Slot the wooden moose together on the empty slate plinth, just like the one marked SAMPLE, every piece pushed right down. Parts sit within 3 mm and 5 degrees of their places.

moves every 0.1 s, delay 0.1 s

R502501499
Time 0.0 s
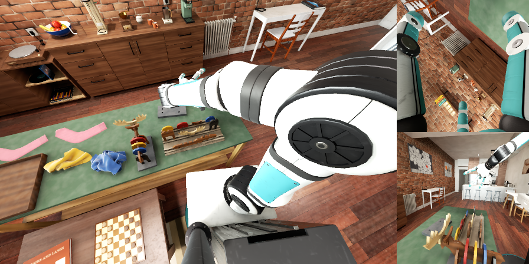C559 R501615380534554577406511533158t500410647i585472647m553573647r447573647l415472647e543529263

R501500498i502499499l498499499
Ri510497495l490497495
Ri519494489l481494489
Ri518494489l482494489
Ri516495489l484495489
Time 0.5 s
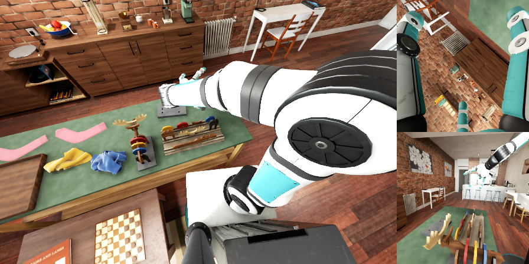C559 R501615380534555577406511533158t500410647i594469643m553573647r447573647l406469643e543529263

Ri512496491l488496491
Ri507498494l493498494
Ri504499496l496499496
hold
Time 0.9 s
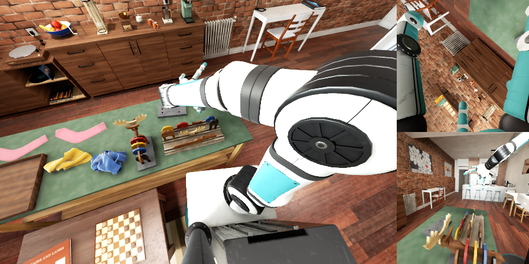C559 R501615380534555577406511533158t500410647i611464631m553573647r447573647l389464631e543529263

B501500506
B504501520
B507503538
B509504551
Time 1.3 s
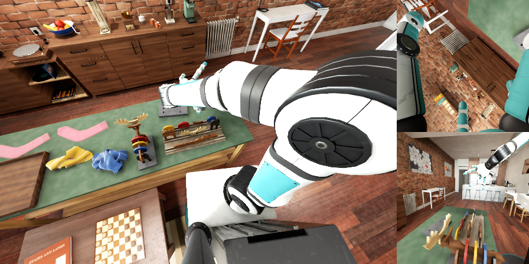C559 R501615380533555577406511533158t500410647i612464629m553573647r447573647l388464629e542529263

B510504556
B510504552
B508503540
B504501522
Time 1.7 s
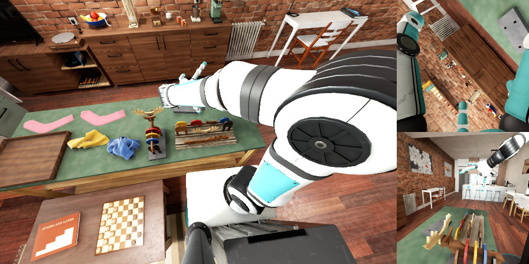C559 R501615380534555577406511533158t500410647i612464629m553573647r447573647l388464629e543529263

hold
hold
hold
hold
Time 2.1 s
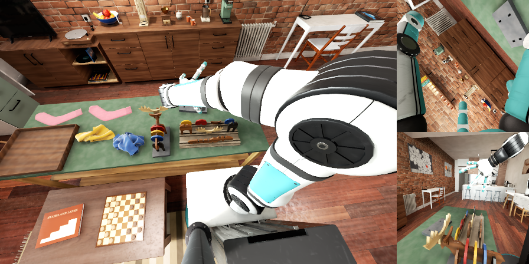C559 R502615380534554577406511533158t500410647i612464629m553573647r447573647l388464629e543529263

R502500499
R504496499t500504500m498497500r502497500
R506492498t500507500m496494500r504494500
R515495498500503501500t500510500m494492500r506492500
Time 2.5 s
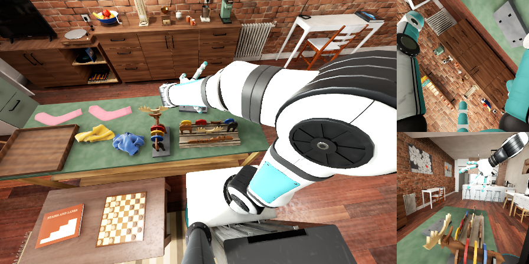C559 R502615380534555577406511533158t500411647i612464629m552572647r448572647l388464629e543529262

R527501499499506501500t500511500m494492500r506492500
R534509500497510502500t500509500m494491500r506491500
R536517501496514503500t500507500m494491500r506491500
R535522501496517504500t500505500m494491500r506491500
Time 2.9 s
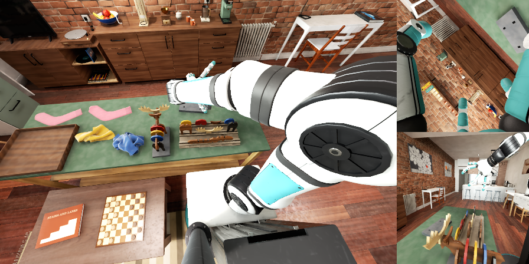C559 R512615381539557573409510540137t500424647i612464629m545562647r455562647l388464629e545528261

R534523501497517504500t500505500m493491500r507491500
R533524500497517504500t500506500m493491500r507491500
R533525499497518505500t500507500m493491500r507491500
R532526500497518505500t500508500m493491500r507491500
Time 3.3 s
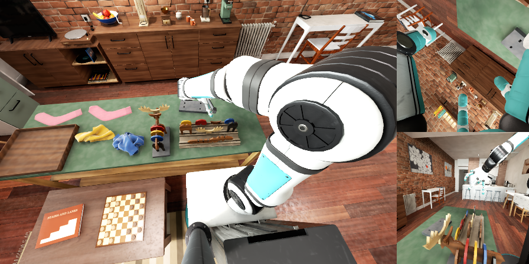C559 R527625381552563558422508561114t500431647i612464629m537551647r463551647l388464629e542529267

R531526501497517505500t500508500m493491500r507491500
R530527501498517505500t500508500m493491500r507491500
R530528500498517505500t500508500m493490500r507490500
R529528500498517505500t500509500m493490500r507490500
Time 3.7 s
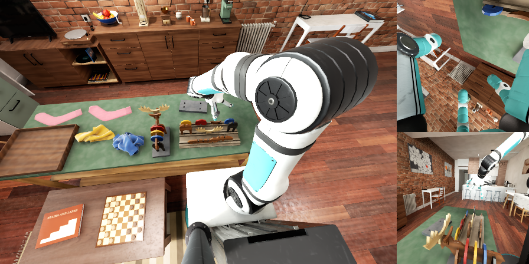C559 R540637382560570540440505580091t500440647i612464629m529541647r471541647l388464629e539531277

R529528500499517505500t500510500m493490500r507490500
R529529501499517506500t500510500m493490500r507490500
R528530501499517506500t500511500m493491500r507491500
R527531501500517506500t500511499m496495499r504495499
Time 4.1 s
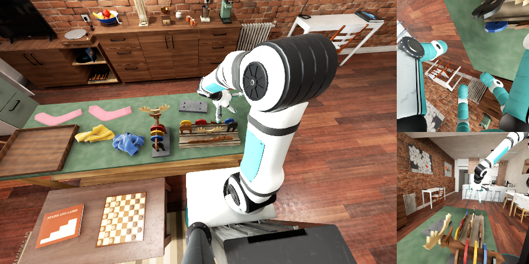C559 R553650382562575522462503593064t500452647i612464629m521530647r479530647l388464629e538534289

R526532500501517505500t500511499m497496499r503496499
R525533500501515505500t500511500
R522534500501513504500t500502499m499498499r502498499
R516532499501509503500t500508497i499500501m494492497r506492497l501500501
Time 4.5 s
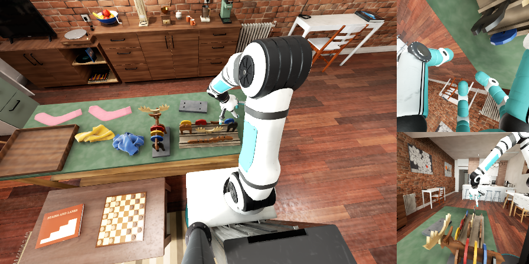C559 R564664382559580507486501599046t500465646i612464629m517524646r483524646l388464629e540540301

R510527499501504502500t500502500i501500500m500500501r500500501l499500500
R505518498m501501501r499501501
R502511498500500500500t500501502
R501505498t500504499i498500502m498498499r501498499l502500502
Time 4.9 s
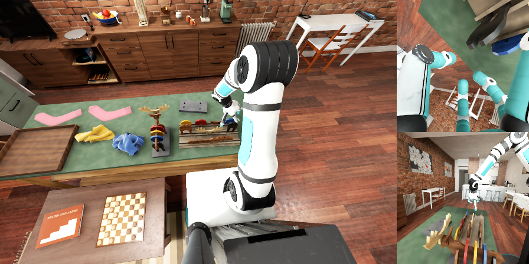C560 R568676382557582503495500600039t500470646i614463628m515521646r485521646l386463628e541545309

R501502499t500502500i499500501m501501500r499501500l501500501
hold
hold
hold
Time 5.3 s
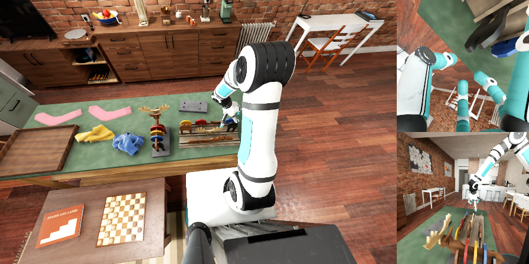C559 R568677382557582503495500600039t500472646i613463629m516522646r484522646l387463629e541546310

hold
R501500498
R502500497
hold
R501500498
hold
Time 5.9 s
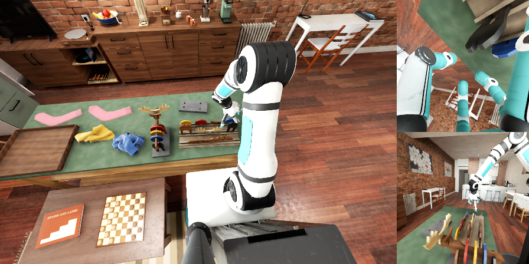C559 R568677382557582503495500600041t500472646i613463629m517523646r484523646l387463629e541546310

hold
R496510494t500503500m498497500r502497500
R490520490t500504500m497496500r503496500
R490527490t500504500
R493530492t500504500m497496500r503496500
R497529495t500504500m497496500r503496500
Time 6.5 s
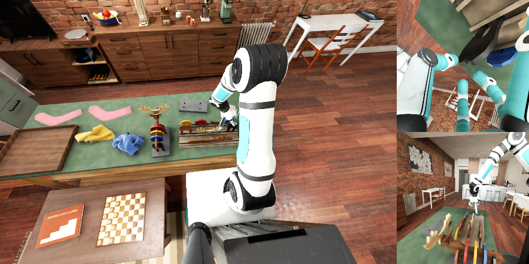C559 R565684379557582503495500600033t500475646i613463629m515520647r486520646l387463629e539549313

R500525497t500504500m497496500r503496500
R501518498t500504500m497496500r503496500
R501511499t500504500m497496500r503496500
R501505499t500504500m497496500r503496500
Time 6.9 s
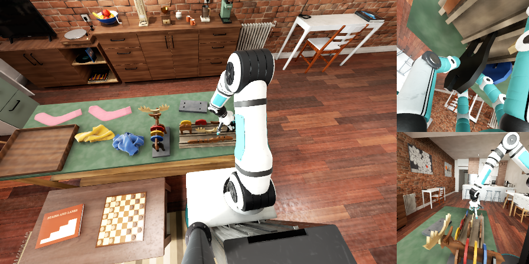C560 R564695378557582503495500600023t500480646i613463629m512516647r489516647l387463629e537554319

Rt500505500m497496500r503496500
Rt500505500m497495500r503495500
Rt500505500m497495500r503495500
Rt500505500m496495499r503495499
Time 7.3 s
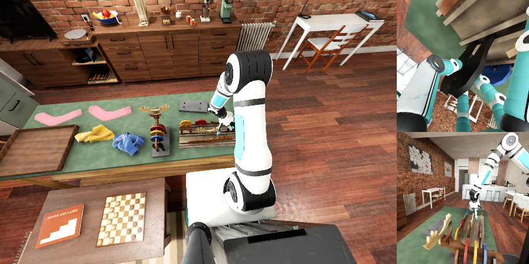C559 R564696378557582503495500600012t500485646i613463629m508512647r492511647l387463629e537555320

Rt500501500m499498499r501498499
R501496498t500510494i499500501m494492494r506492494l501500501
R501490499t500519487i496501504m489486488r511486488l504501504
R501480499t500525481i493502506m486481484r514481484l507502506
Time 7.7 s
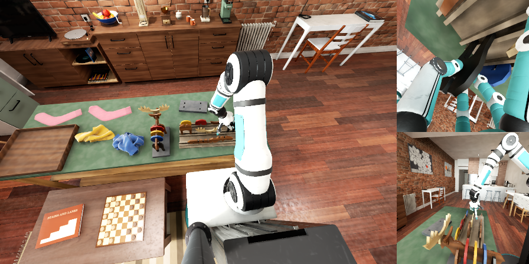C559 R564695378557582503495500600008t500487647i612463630m507509647r493509647l387463630e537555320

R498473501500499500500t500523483i493502506m487482485r513482485l507502506
R486470509499497500500t500523483i494502505l506502505
R473473517499494500500i494502505r513481485l506502505
R465480523498490499500t500522484i494502505l506502505
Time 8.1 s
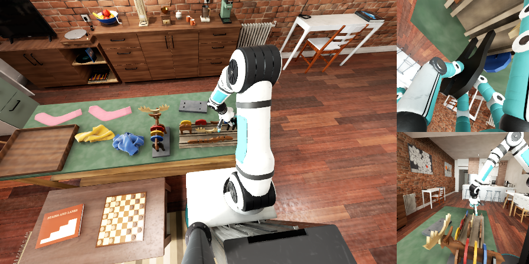C559 R561685380557582504493501600005t500489646i605465636m506509646r494509646l395465636e537549314

R463487525496486499500
R462491525496483499500
R463493524496482499500
R464495523496483499500
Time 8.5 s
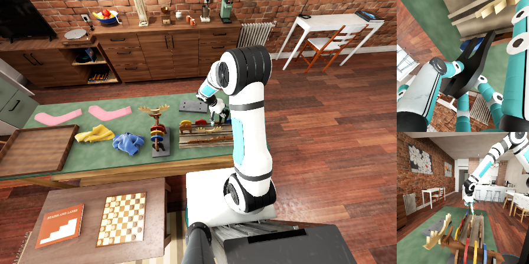C559 R545678391557582511473506596005t500489646i600467640m506509646r494509646l400467640e531550313

R464496523497483499500
R464497523497483498500
R464498523497482498500
R464499524497482498500
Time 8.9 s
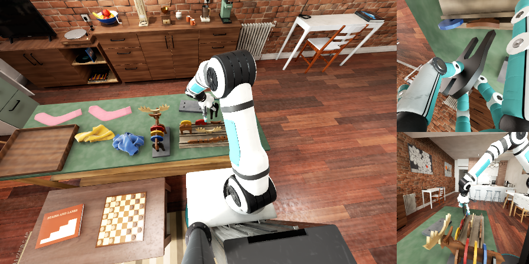C559 R529676402555581520450512586005t500489646i600467640m506509646r494509646l400467640e524554315

R464500524497483498500
R463501524497483498500
R464501523498482497500
R464501523498482497500
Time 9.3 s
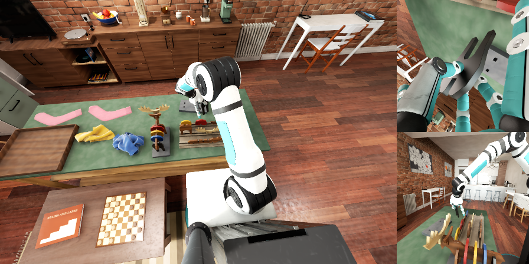C559 R515676413552581529432518571005t500489646i600467640m506509646r494509646l400467640e517560318

R464502523498482497500
R464504523498483497500
R464505522499483497500
R465505522499482497500
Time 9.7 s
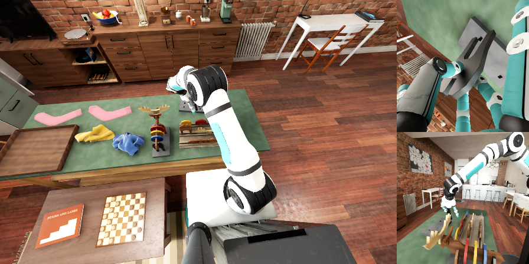C559 R496677425546580540416525547005t500489646i600467640m506509646r494509646l400467640e510568322

R465506522499482497500
R465509523499483496500
R465511522500483496500
R469513519500486497500
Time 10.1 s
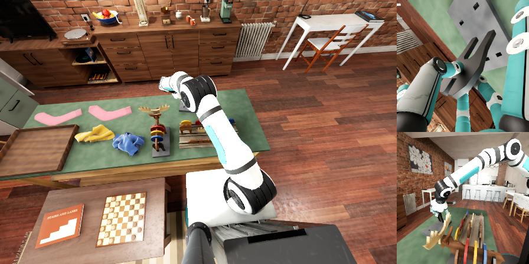C559 R480680436539578549408531524005t500489646i600467640m506509646r494509646l400467640e504579325

R474515516500491499500
R483517510501495500500
R492519503501497500500
R499516498500499500500
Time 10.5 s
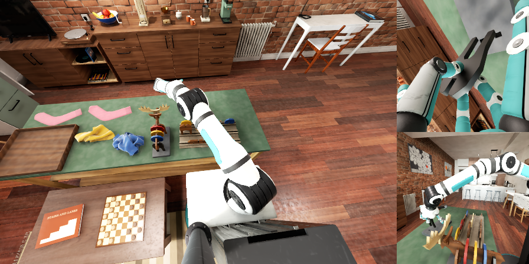C560 R467687445534577553407535509005t500489646i600467640m506509646r494509646l400467640e500595328

R503511496
R505508493
R506507491500500499500
R506505491m488481485r512481485
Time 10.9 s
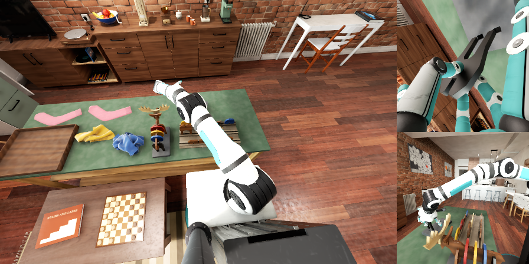C560 R465690447533577554406534509005t500489646i600467640m506509646r494509646l400467640e499600329

hold
R508507491
R509508490498499499500
R510509489
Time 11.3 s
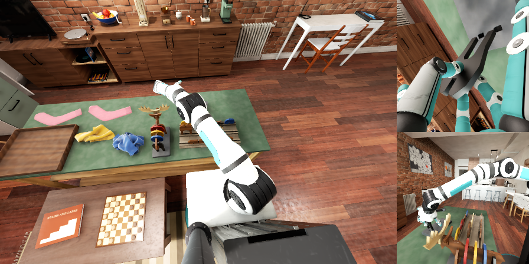C560 R465690447533577555406534509005t500489646i600467640m506509646r494509646l400467640e499600329

R509511489
R507513490
R506513491
R506510492
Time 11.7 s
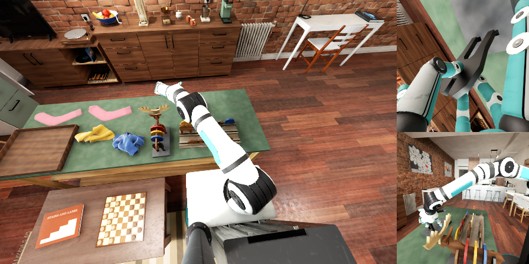C560 R466693446533577554406534508005t500489646i600467640m506509646r494509646l400467640e499600329

R505508491
R503507491
R503505492499500501500
R505502494499500504500
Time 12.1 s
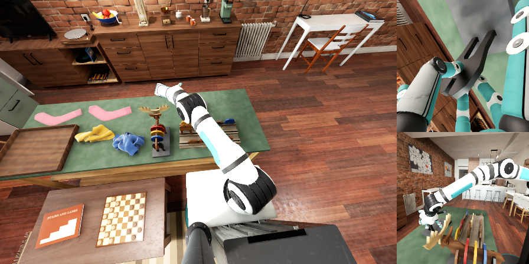C560 R465695445532577555406534508005t500489646i600467640m506509646r494509646l400467640e498601329

R511499495500500509500
R517501493501500513500
R518500495501500514500
R517502496501500514500
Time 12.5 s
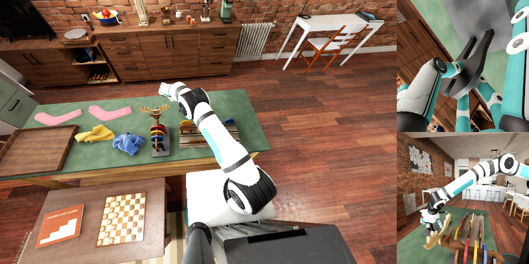C560 R468695445522580555403522508005t500489645i600467640m506509646r494509646l400467640e502592329

R516504496501501513500
R515506496501501510500
R511506497501500507500
R508505497500500504500
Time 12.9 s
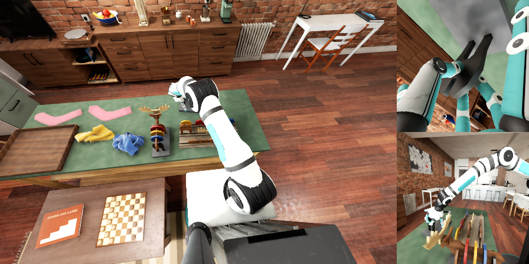C560 R473696444508582556400504508005t500489645i600467640m506509646r494509646l400467640e509584330

R504505496
hold
hold
hold
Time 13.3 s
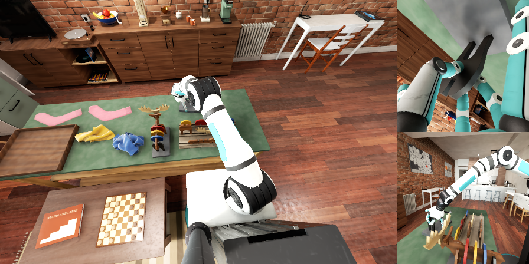C559 R474697445504582556400499508005t500489645i600467640m505509646r494508646l400467640e510583331

R503506496t500512493m494490493r507489493
R503507496t500500501m500499500r500499500
Rt500499500m500501500r500501500
Rm501501500r500501500
Rt500500498
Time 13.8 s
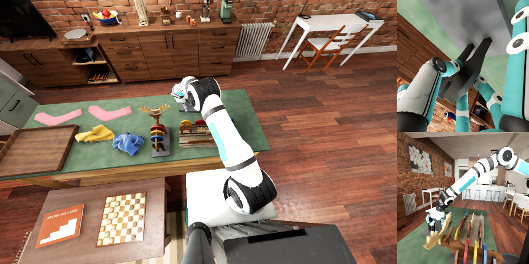C559 R474698444504583556400500508009t500486647i600467640m506510647r492510647l400467640e510584331

Rm501501499r500501499
R502497497501500500500t500496499i501500499m503504499r498504499l499500499
R502494497t500490500i507498495m506507500r495508499l493498495
R502491496t500487501i510497492m508509501r493510500l490497492
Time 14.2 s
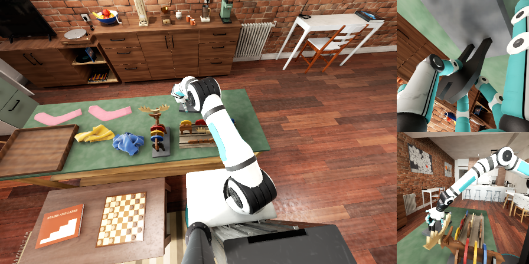C560 R474698444504583556400500508014t500484645i600467640m508512646r491512646l400467640e510583330

R502488494m507508501r494509501
R501479492t500496501
R501469490i504499497m502503500l496499497
R501460486500502500500r499501500
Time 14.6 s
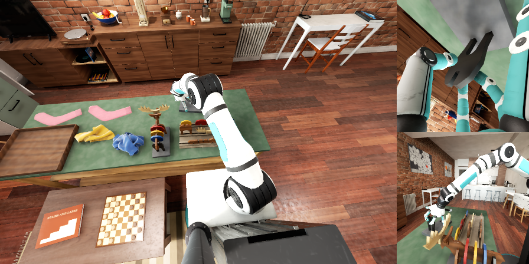C560 R474690442504582556400500508036t500473647i606465635m515521647r485521647l394465635e511579328

R501456482500505500500i504499497l496499497
R501461478500510500500i504499496l496499496
R502470475499515499500i503499497l497499497
R502478474498518499500i503499497l497499497
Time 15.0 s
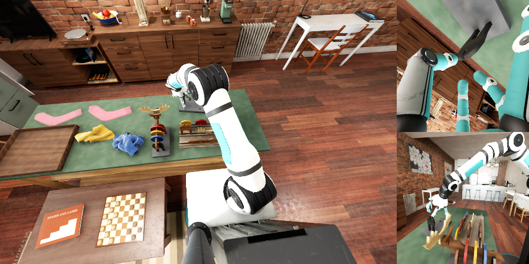C559 R474673435510583556402499518037t500473647i610464632m516521646r484522647l390465632e512566321

R502484473499519500500
R503488471499519500500
R504490470499519500500i503499497l497499497
R504493470499519500500i503499497
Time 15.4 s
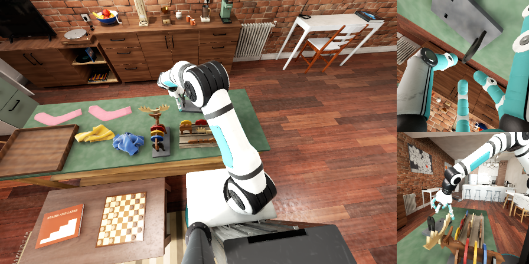C559 R475666423524584549410500544037t500473647i611464631m516521646r484522647l389464631e510560314

R504495470499519500500
R504497470498519501500
R504498470498519501500
R504500469499518500500
